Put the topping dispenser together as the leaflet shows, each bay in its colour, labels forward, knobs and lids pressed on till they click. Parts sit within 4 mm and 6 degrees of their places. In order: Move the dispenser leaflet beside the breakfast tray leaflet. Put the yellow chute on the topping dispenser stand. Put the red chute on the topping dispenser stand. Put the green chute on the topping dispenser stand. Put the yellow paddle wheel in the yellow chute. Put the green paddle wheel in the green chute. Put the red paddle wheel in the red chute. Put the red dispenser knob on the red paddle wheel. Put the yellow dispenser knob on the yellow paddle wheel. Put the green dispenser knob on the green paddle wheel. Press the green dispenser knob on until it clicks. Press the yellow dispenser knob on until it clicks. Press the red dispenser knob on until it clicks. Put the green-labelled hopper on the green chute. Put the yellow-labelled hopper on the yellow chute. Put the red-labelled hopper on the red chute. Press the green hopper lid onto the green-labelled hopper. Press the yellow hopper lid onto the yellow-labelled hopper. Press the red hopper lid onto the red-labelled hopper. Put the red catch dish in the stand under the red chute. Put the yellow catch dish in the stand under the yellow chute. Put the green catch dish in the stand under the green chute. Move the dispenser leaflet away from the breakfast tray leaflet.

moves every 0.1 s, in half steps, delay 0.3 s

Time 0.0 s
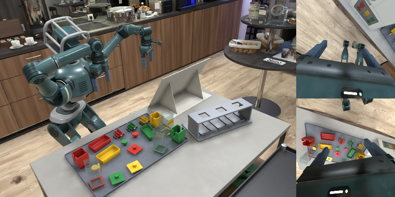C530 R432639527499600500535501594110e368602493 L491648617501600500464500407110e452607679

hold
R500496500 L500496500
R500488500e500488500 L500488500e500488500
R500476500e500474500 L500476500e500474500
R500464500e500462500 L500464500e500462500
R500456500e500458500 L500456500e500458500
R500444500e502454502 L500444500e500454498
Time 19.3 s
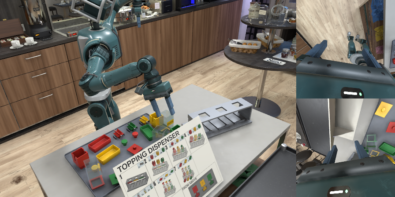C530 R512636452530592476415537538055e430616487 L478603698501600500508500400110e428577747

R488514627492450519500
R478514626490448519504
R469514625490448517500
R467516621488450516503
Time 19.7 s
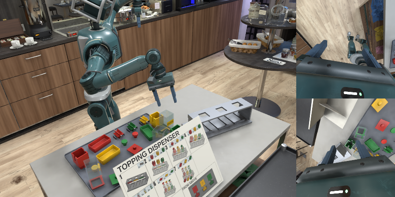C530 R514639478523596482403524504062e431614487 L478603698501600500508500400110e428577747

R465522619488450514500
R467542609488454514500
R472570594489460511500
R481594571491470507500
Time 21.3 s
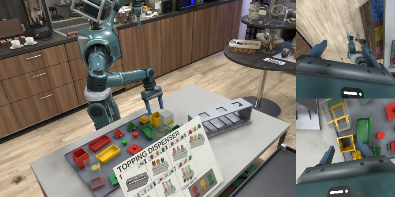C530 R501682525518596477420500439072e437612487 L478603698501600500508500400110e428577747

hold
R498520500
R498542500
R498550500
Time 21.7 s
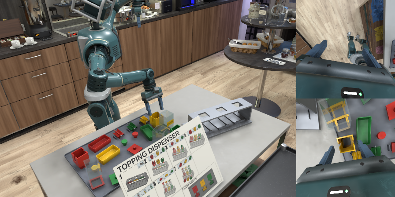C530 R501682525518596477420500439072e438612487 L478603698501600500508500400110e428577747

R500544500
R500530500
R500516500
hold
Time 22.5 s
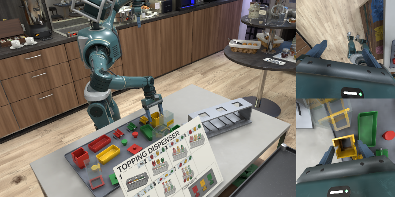C530 R501693525518596477420500439072e441613488 L478603698501600500508500400110e428577747

R500500500500500500495
R500500500500500500495
R500500500500500500495
R500500500500500500495
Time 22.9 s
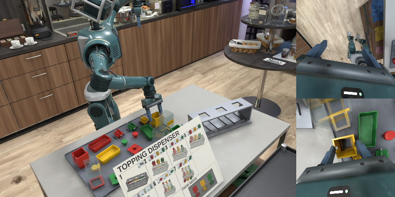C530 R501693525518596477420500439062e441613488 L478603698501600500508500400110e428577747

R500500500500500500495
hold
hold
R500500500500500500495
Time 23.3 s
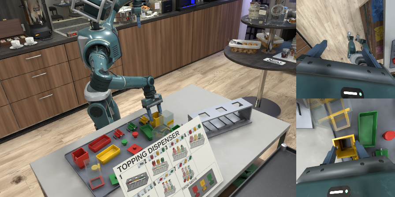C530 R501693525518596477420500439056e441613488 L478603698501600500508500400110e428577747

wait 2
R500480500
R502458504
R513440510500494500500
R529436519500488502500
R555440533500476500500
R575448549500466500500
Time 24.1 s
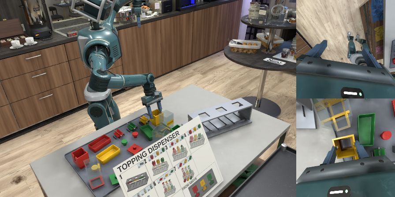C530 R501688525518596477421500439056e440612488 L478603698501600500508500400110e428577747

R590456559500458500500e584472526
R596458560500454500500e585466532
R603456550500446498500e573468533
R602450529500440498500
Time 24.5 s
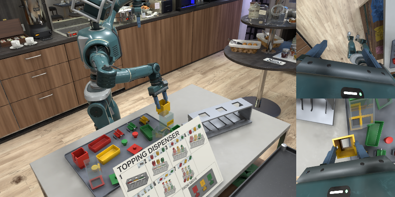C530 R513676533521596481434500425056e448610489 L478603698501600500508500400110e428577747

R591446485500438500500
R574448444500438500500
R550454413502444498500
R534460401500450498500
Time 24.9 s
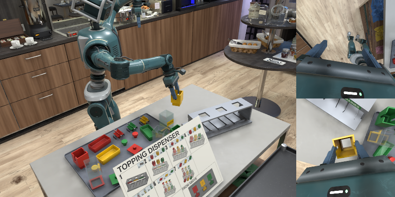C530 R534667542527596490468500405056e463604496 L478603699501600500508500400110e428577747

R522466404500458498500
R518472419498464500500
R514478436498470500500
R512482450498478500500
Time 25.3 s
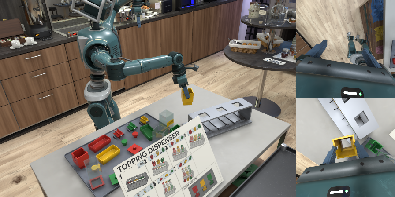C530 R544657524529596502506501400056e459604494 L478603698501600500508500400110e428577747

R508488465500484500500
R505492477500490500500
R503496490
R501498496
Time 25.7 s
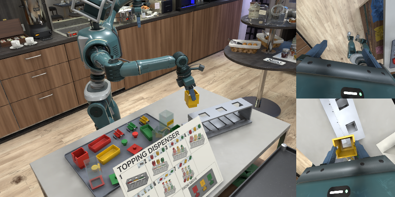C530 R547653512528596507524500403056e458604493 L478603698501600500508500400110e428577747

hold
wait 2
B505504497
R500500500500498500500 B515511491
B526520484
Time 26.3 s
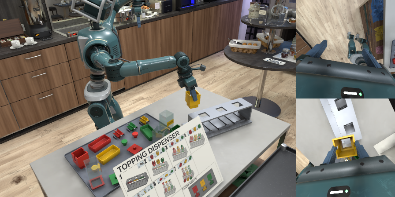C530 R548652509528596508527500404056e458604494 L478603698501600500508500400110e428577747

L507504505 B535526479
B541530476
B543532475
R500500500 B542531476
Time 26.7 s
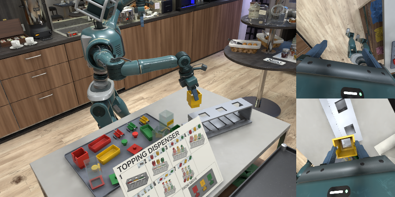C530 R551652511528596508525501403056e460604497 L487603702501600500505500400110e436577751

B537528478
B530522482
B520515488
B509507495
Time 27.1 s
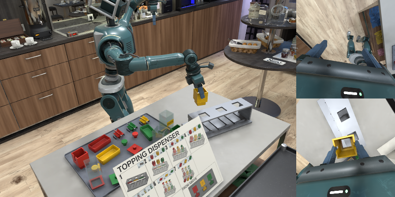C530 R560652516528596506518500402056e468604508 L509603711501600500498500400110e461577763

B504504497
B508508494
B516517488
B524525483
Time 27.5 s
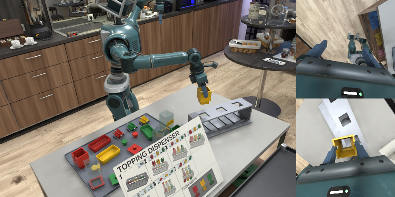C530 R563652518528596505515500401056e472604513 L519603714500600500495500400110e476577769

B529530480
B533533478
B534534477
B533533477
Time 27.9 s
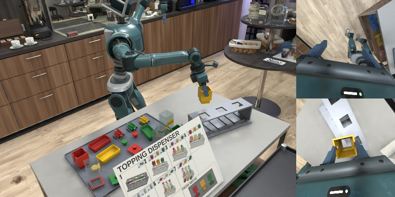C530 R566652520529596504512500401056e474604518 L529603718501600500491500400110e485577773

B529530479
B525525482
B519519487
B512512492
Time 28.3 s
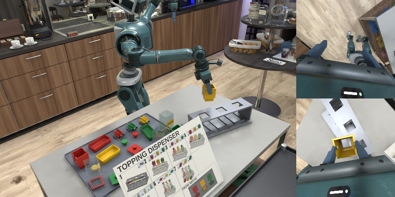C530 R572652525529596502505500400056e480604529 L548603725501600500485500401110e508577783

hold
hold
hold
hold
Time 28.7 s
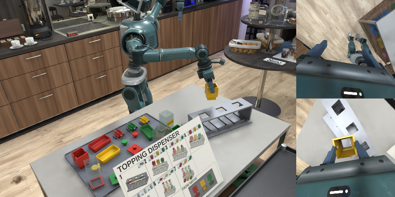C530 R576652527529596501502500400056e484604535 L559603728500600500481500402110e522577788

hold
hold
hold
R502500498500498500500
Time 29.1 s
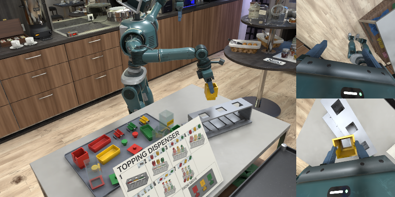C530 R575652527529596501502500400056e484604535 L558603728501600500481500402110e522577788

R517508490500486500500
R535516477500470500500
R550522467500456500500
R558526462498452500500
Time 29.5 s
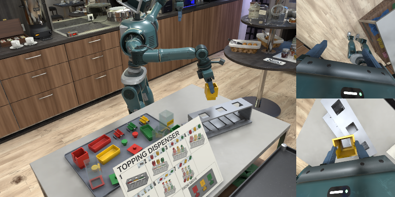C530 R575652527529596501503500400056e485604535 L558603728501600500481500402110e522577788

R547532470498460500500
R530534480498474500500
R515528490498486498500
R505518495
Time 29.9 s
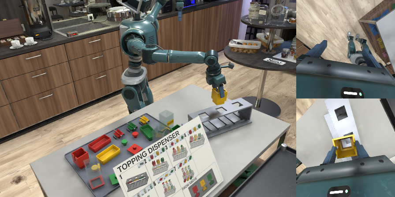C530 R586657520527596510533501406056e498604539 L558603728501600500481500402110e522577788

R500512498500498500500
R500506500
R502504502
R500502500
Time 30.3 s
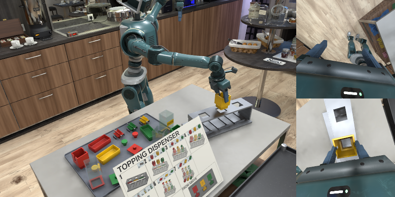C530 R589663518527596512541500409056e505607541 L558603728501600500481500402110e522577788

hold
hold
hold
R498506500
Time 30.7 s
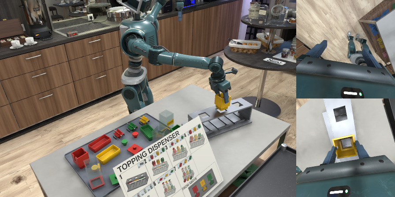C530 R589663518526596512541500409056e506607542 L558603728501600500481500402110e522577788

R498514500
R498522500
R500524500
R500524500
R500522500
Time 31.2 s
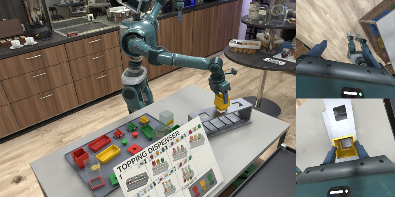C530 R589665518526596512541500409056e505608542 L558603728501600500481500402110e523577788

R500516500
R500510500
hold
hold
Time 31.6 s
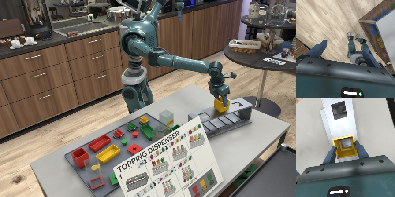C530 R589670518526596512541500409056e505610542 L558603728501600500481500402110e523577788

hold
R500500500500500500512
hold
hold
hold
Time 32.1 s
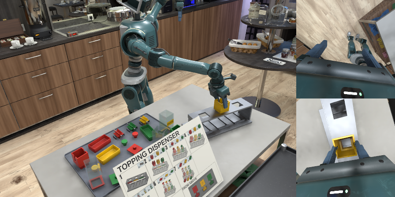C530 R589671518526596512541500409056e506610542 L558603728501600500481500402110e523577788

R498488498
R496466499500502500500
R479452493500510500500
R451454482500524498500
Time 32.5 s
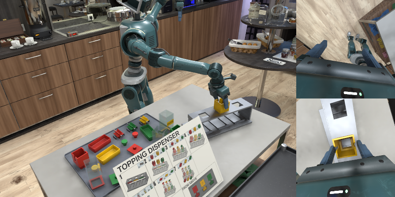C530 R589671518526596512541500409068e506610542 L558603728501600500481500402110e523577788

R420472470500538498500
R394492461501548496500
R382506456501554496500
R377512455501556496500
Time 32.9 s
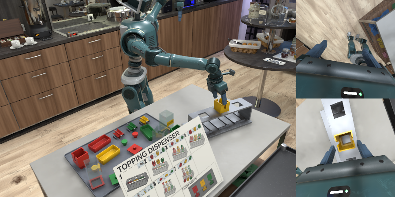C530 R584663517527596510534500406068e499607539 L558603728501600500481500402110e523577788

R377512455502556498500
R377510455500556498500
R375512455500558498500
R375512455500556496500e401528527
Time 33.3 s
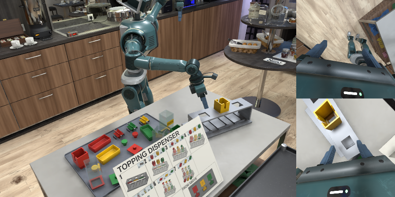C530 R561663508532595499497500400068e472609534 L558603728501600500481500402110e523577788

R373512455498556496503e405530532
R373512455498556498500e416524535
R373512455498556498500e428520535
R373512455498556498500e432520539
